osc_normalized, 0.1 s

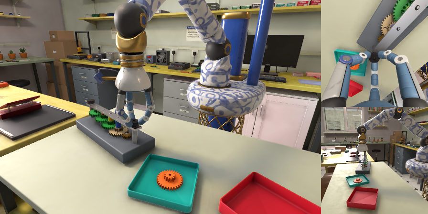R 599 -33 108, 0 -1 -100, -100 3 0, 20, tips 0 -19 146, 16 8 147, -15 9 146. Camera 945 296 327, -77 -53 -36, -57 82 1

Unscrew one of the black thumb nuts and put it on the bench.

[0.000, 0.000, 0.000, 0.000, 0.000, 0.000, 0.92, 0.000, -0.010, 0.003, 0.016, 0.010, 0.011, -0.014, 0.004, 0.008]
